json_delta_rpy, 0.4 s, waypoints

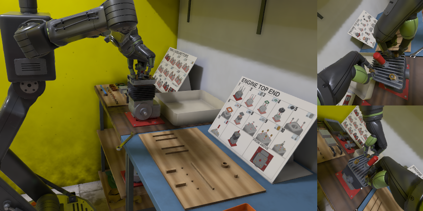R 452 -34 241, 6 9 -99, 89 45 10, 0, tips 15 36 124, 16 59 125, 7 44 67, -10 41 59, -21 40 53. L 524 38 237, 0 -9 -100, -66 75 -6, 1, tips 16 -35 124, 16 -58 125, 6 -44 67, -10 -40 60, -21 -41 54. Base. Camera 102 -1226 559, 34 87 -35, 94 -35 4

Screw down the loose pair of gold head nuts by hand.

{"right": {"position": {"x": -0.5, "y": 0.2, "z": 0.0}, "rotation": {"roll": -1.2, "pitch": 1.5, "yaw": -38.2}, "thumb": {"thumb_x": 2.2, "thumb_y": 11.5, "thumb_z": -3.9}, "index": {"index_x": 2.0, "index_y": -13.2, "index_z": -4.8}, "middle": {"middle_x": 0.0, "middle_y": 0.0, "middle_z": -3.6}, "ring": {"ring_x": 0.0, "ring_y": 1.2, "ring_z": -2.4}, "little": {"little_x": 0.1, "little_y": 0.8, "little_z": -1.3}}, "left": {"position": {"x": 0.9, "y": 0.5, "z": -0.1}, "rotation": {"roll": -0.5, "pitch": -0.2, "yaw": -37.7}, "grip": 0.00, "thumb": {"thumb_x": 0.5, "thumb_y": -10.3, "thumb_z": -3.3}, "index": {"index_x": 2.8, "index_y": 13.8, "index_z": -4.7}, "middle": {"middle_x": 0.0, "middle_y": 0.0, "middle_z": -3.0}, "ring": {"ring_x": 0.0, "ring_y": -1.0, "ring_z": -3.0}, "little": {"little_x": 0.0, "little_y": 0.0, "little_z": -2.0}}, "base": {"forward": -0.1, "left": 0.0, "turn_left": 0.0}}
